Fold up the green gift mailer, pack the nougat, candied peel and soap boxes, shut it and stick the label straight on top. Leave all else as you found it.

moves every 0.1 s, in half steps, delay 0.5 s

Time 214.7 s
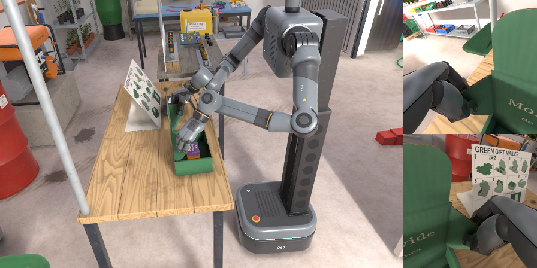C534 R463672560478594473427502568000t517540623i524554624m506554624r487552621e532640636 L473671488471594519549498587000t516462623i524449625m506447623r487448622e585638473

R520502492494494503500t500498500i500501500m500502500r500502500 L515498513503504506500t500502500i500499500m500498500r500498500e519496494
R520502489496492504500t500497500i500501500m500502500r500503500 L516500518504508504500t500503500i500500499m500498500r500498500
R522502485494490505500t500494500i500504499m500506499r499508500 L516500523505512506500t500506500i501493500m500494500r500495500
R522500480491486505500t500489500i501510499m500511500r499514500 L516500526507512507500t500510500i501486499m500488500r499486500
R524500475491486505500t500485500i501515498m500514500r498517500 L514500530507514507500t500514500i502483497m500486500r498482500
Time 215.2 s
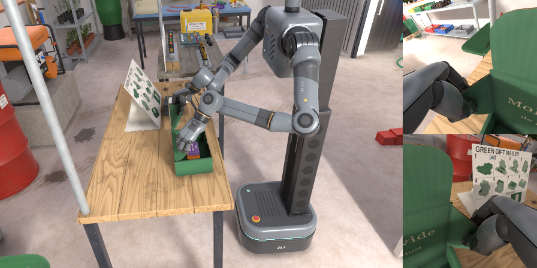C534 R464672559478594473426502568000t517539623i524555625m506555624r487553621e533641636 L474672488471594520550497587000t516463623i524447625m506446623r487448622e586638472

R521500473491486505500t500482501i502518498m500517501r498518500 L511500533505514509500t500516500i502482496m500486501r498482499
R518500475491486505500t500483500i502519497m500516500e502498511 L509500530505514509500t500517500i502481496m500483501r498483499
R508498500500478500500i501513498m500511500r499510500 L507498505501522501500t500511500i501487497m500483500
R499498525509468495500t500494500 L508498476493532493500i501493499m500484499
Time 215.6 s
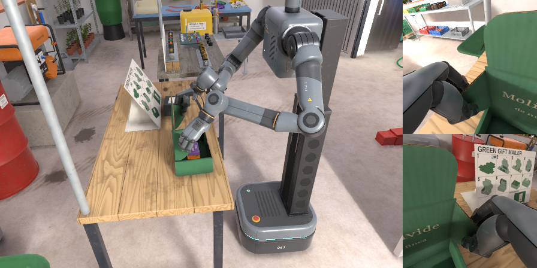C534 R468672557477592468423502564008t517535623i525562625m506558624r487557621e535642639 L477672491469592523555497584009t516467623i525440626m506442624r487444622e591637471

R494498538513464493500i500500501 L509498462489536488500i500500501m500494500
R493496542513464493500i500497501 L506498459489534488500i500504502m500502500
R488496543513466493500i499494502 L502498455489534491500i499506502m500506500
R483498543513466496500i499493502e485466552 L496498455488536492500t501500500i499508502m500505500e487434460
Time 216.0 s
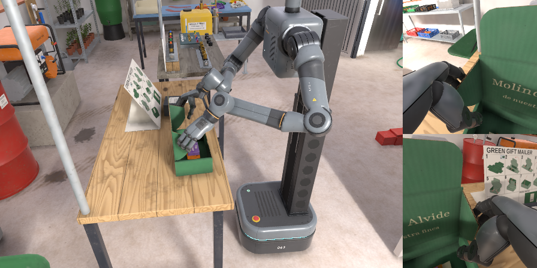C534 R473672552477589460416503554055t517514623i528590622m506580624r485579621e536642643 L479672498466589531564497577056t516487624i528410622m506420625r484420621e597635470

R474498543511464498500i499494501 L488500451489536494500m500503500e477434464
R466500540511464498500 L479502451489534494500i500504501
R456506532509464498500 L468508456493534495500i500502501
R448512523504466499500 L458514463497534497500
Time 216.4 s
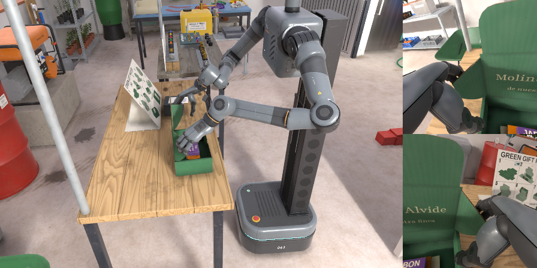C534 R472672559490593464406503534061t517510624i528592623m506584624r484583621e535639652 L481671491480593531579497561065t516490624i528408622m506411624r484416621e598626463

R442516510496474498500 L449516474503528500500
R438516495486480499500 L441516486513520502500
R441512484475488499500 L441514500524512505500
R450508478470496497500 L447508508530504505500
